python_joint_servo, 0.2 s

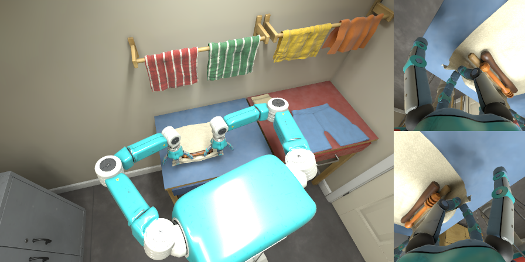R joints 71 42 -69 116 -96 91 100, 355 -117 865, -10 2 -99, -96 24 10, 0, tips 0 -5 124, 78 0 121, 0 8 124, -75 0 122. L joints 86 39 -84 101 -87 80 64, 409 100 863, -10 2 -99, 97 -24 -10, 0, tips 0 6 124, 75 0 122, 0 -7 124, -76 0 122. Torso joints 409. Base. Camera -92 181 1868, 52 -21 -83, -44 -90 -5
right.servo_j([1.241, 0.736, -1.205, 2.020, -1.667, 1.581, 1.752])
right.gripper.move(0.000)
right.move_thumb(0.000, -0.005, 0.124)
right.move_index(0.078, 0.000, 0.121)
right.move_middle(0.000, 0.008, 0.124)
right.move_ring(-0.075, 0.000, 0.122)
left.servo_j([1.494, 0.674, -1.466, 1.761, -1.512, 1.398, 1.124])
left.gripper.move(0.000)
left.move_thumb(0.000, 0.006, 0.124)
left.move_index(0.075, 0.000, 0.122)
left.move_middle(0.000, -0.007, 0.124)
left.move_ring(-0.076, 0.000, 0.122)
torso.move(0.409)
base.move(0.000, 0.000, 0.000)

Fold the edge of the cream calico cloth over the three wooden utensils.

right.servo_j([1.246, 0.737, -1.190, 1.948, -1.617, 1.588, 1.681])
right.move_thumb(0.000, 0.014, 0.111)
right.move_middle(0.000, -0.018, 0.105)
right.move_ring(-0.076, 0.000, 0.122)
left.servo_j([1.501, 0.641, -1.458, 1.665, -1.466, 1.433, 1.057])
left.move_thumb(0.000, -0.014, 0.111)
left.move_index(0.076, 0.000, 0.122)
left.move_middle(0.000, 0.020, 0.105)
left.move_ring(-0.075, 0.000, 0.122)
